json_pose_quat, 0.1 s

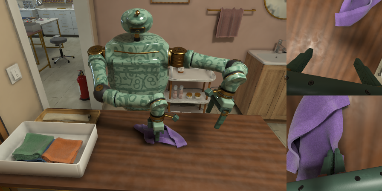R 460 127 29, 0 3 -100, 99 13 0, 4. L 467 372 170, 0 -21 -98, -100 -10 2, 100. Base. Camera 1153 99 686, -86 -5 -51, -6 100 0
{"right": {"position": [0.460, 0.127, 0.029], "rotation": [0.010, -0.659, -0.752, -0.008], "gripper": 0.004}, "left": {"position": [0.467, 0.372, 0.170], "rotation": [0.077, 0.737, -0.667, 0.069], "gripper": 0.100}, "base": [0.000, 0.000, 0.000]}

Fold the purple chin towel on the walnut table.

{"right": {"position": [0.465, 0.128, 0.058], "rotation": [0.023, -0.660, -0.750, -0.022], "gripper": 0.002}}
